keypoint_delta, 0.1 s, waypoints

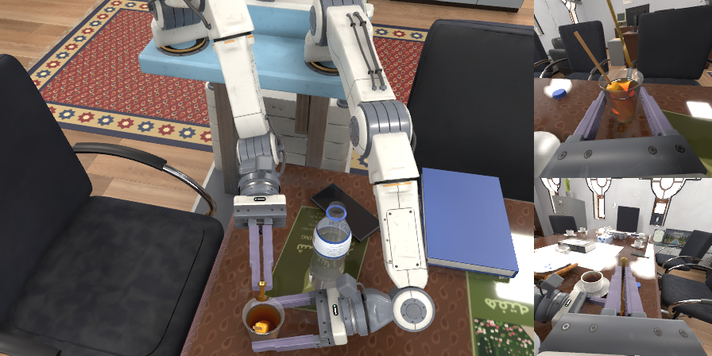R -9 561 334, 3 11 -99, -100 0 -3, 5. L -15 700 332, -98 21 -3, -3 0 100, 57. Camera 1501, 0 72 69, 100 0 0

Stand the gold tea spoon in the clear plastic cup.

R501516499493502500503502500 L500500500500500496500500505
